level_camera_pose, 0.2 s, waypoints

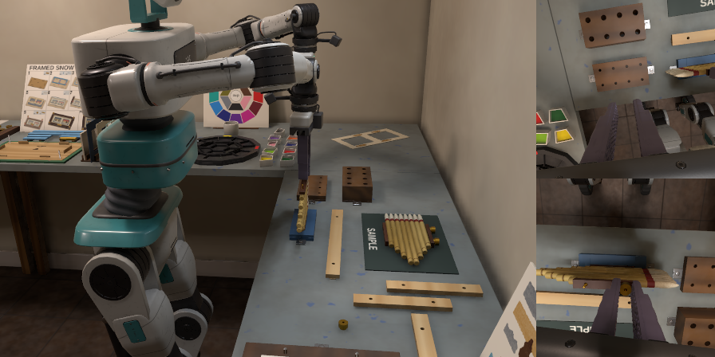R 78 488 1262, 0 100 0, 24 0 97, 17. L 95 379 1467, 0 100 0, -13 0 -99, 24. Base. Camera 628, -1 37 93, 100 3 0
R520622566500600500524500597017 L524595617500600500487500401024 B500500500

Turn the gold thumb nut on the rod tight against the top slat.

R520622565500600500566500575000
